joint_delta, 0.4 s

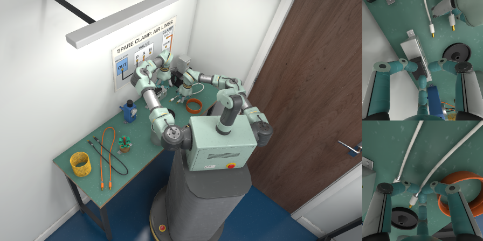R joints 84 1 -103 59 -114 83 -5, 590 39 828, 7 7 -100, -75 -65 -9, 2, tips 0 -16 133, 7 2 134, -4 2 133. L joints 100 23 -111 67 -103 93 -115, 616 182 936, 0 0 -100, -61 -79 0, 26, tips 0 21 132, 18 -10 133, -18 -11 133. Torso joints 356. Base. Camera -627 422 2188, 60 -20 -78, -15 -98 14

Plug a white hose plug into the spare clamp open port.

R533709579830375385683498t500507496i487494491m510494492 L455390510411501484516501t500500500i500500500m500500500 B500500500
